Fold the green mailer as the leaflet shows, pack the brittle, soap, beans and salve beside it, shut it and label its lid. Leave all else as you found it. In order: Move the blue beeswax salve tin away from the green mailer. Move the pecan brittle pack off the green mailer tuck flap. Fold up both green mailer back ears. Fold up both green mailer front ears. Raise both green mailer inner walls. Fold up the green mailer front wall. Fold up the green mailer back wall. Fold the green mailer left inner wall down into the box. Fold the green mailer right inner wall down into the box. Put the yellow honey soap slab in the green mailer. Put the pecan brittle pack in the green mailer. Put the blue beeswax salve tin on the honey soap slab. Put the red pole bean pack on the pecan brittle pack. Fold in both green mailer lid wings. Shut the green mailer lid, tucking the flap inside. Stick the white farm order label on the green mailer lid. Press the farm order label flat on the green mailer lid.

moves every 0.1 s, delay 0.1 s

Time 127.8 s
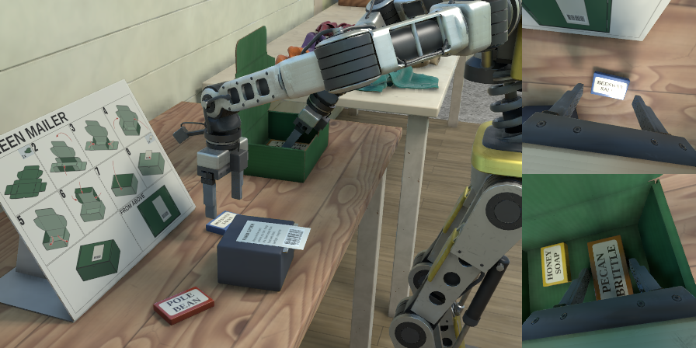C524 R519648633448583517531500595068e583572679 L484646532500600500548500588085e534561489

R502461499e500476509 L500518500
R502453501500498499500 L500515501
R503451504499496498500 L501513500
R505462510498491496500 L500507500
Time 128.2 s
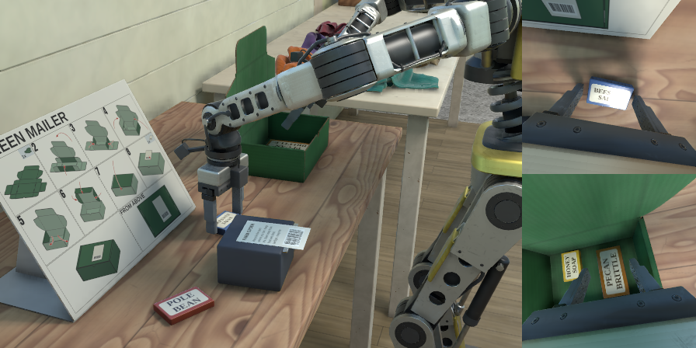C524 R520629634448584515528500596068e585562684 L484653532500600500549500587085e533564491

R506476516496486494500
R506485519495483493500
R507489519495483493500e524483520 L500500501
R507491519495483494500
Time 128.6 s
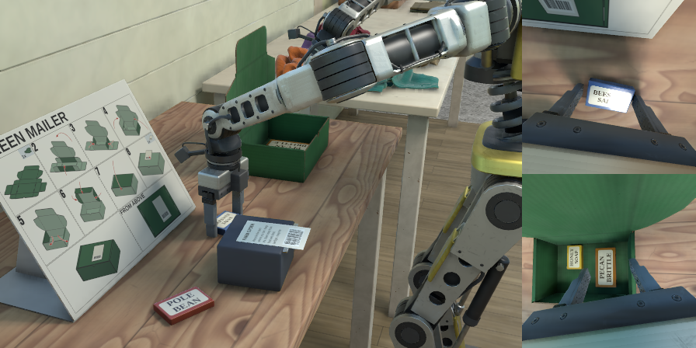C524 R523621641455589498506505600068e594554694 L484654532500600500549500587085e533565491

R507491520495483494500
R507491520495482493500
R508491519496482493500
R508491519496482493500
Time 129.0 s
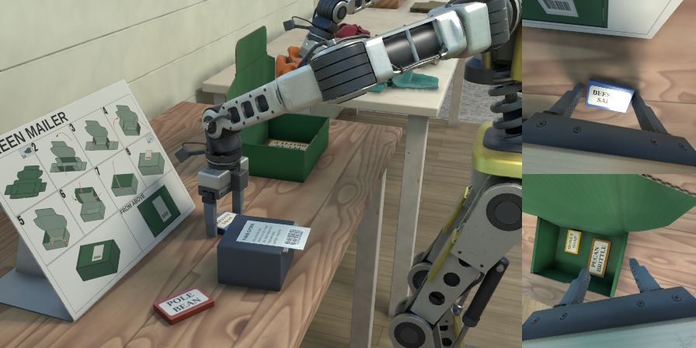C524 R526617649466592482482513598068e603551699 L484654532500600500549500587085e533565491

R508491520495482493500
R508491520495482494500
R507490519495482497500
R504490518495482500500
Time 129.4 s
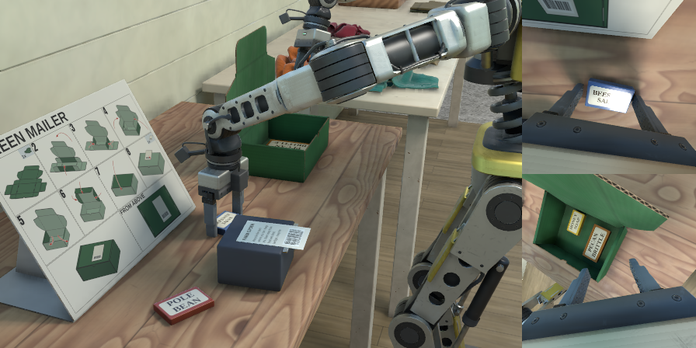C524 R529613658480592468459522588068e607552701 L484654532500600500549500587085e533565491

R501490518495482503500
R499491516496483506500
R498491514495484509500
R496491513495484510500e506502502
